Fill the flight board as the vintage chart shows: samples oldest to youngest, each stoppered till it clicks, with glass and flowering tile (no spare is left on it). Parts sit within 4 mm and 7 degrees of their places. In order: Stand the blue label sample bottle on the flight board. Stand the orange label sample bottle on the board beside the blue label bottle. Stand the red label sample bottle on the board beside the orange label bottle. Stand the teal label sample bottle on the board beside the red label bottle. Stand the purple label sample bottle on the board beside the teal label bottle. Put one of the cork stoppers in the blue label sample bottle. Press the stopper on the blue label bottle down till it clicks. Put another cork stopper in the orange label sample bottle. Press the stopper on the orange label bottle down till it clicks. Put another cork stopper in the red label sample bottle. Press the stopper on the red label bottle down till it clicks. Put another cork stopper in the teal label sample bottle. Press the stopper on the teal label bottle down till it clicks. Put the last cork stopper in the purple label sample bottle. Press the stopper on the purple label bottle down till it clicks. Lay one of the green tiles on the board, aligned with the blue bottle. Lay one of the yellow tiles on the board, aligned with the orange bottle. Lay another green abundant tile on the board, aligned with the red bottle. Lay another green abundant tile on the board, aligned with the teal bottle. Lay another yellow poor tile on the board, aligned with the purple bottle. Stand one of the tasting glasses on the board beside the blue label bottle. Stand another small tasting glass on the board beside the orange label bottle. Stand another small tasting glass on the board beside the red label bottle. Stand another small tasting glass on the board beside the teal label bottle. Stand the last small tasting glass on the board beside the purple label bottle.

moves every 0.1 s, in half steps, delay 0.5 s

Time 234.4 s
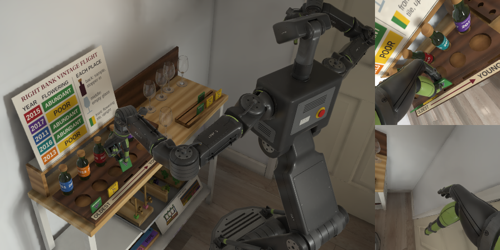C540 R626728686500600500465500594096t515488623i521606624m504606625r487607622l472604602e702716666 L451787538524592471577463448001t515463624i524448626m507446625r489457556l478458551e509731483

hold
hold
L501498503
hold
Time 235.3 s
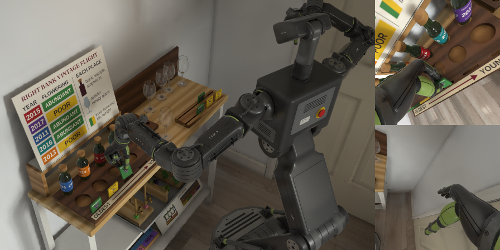C540 R626728686500600500465500593096t515488623i521606624m504606625r487607622l472604602e702716666 L452790537524592470577463448001t515463624i524448626m507446625r489457556l478458551e509731482

L505504498500496504500
L506506496500496506500
L503506497
L500506500
L498504504
L498500504502500501500
L500498504503500503500
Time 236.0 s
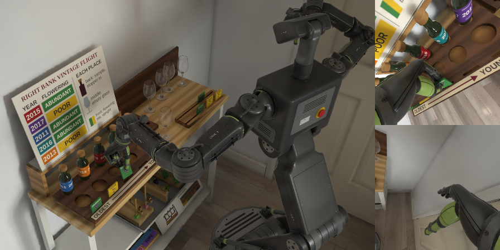C540 R626728686500600500465500593096t515488623i521606624m504606625r487607622l472604602e702716666 L452791537522593470579465450001t515463624i524448626m507446625r490457556l478458551e510731481

L503498503507500509500e515514489
L509496499512500518500
L515496495516500524500
L518496494515500526500
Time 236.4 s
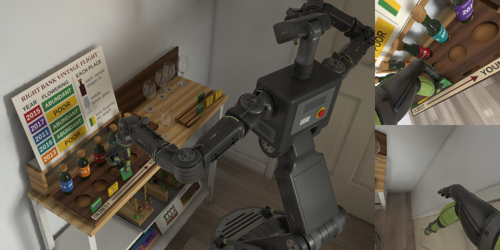C540 R626728686500600500465500593096t515488623i521606624m504606625r487607622l472604602e702716666 L452793537521593471580466450001t515463624i524448626m507446625r489457556l478458551e510731482

L518498494516500524500
L516502494517500522500
L514504493516500520500e558530477
L512508492515500515500
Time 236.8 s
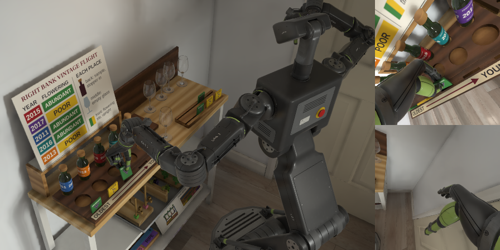C540 R626728686500600500465500593096t515488623i521606624m504606625r487607622l472604602e702716666 L452792537512597477582477448001t515463624i524448626m507446625r489457556l478458551e517735477

L508510490515500511500
L504508491517500505500
L500508494516500498500
L497508492513500495500
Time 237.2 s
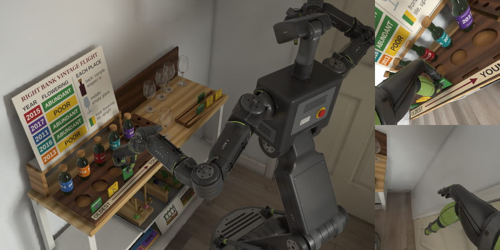C540 R627728686500600500465500593096t515488623i521606624m504606625r487607622l472604602e702716666 L455792536494599489585499447001t515462624i524448626m507446625r489457556l478458551e530740471

L497504497507500494500
hold
L500498500500500500500
L500498500
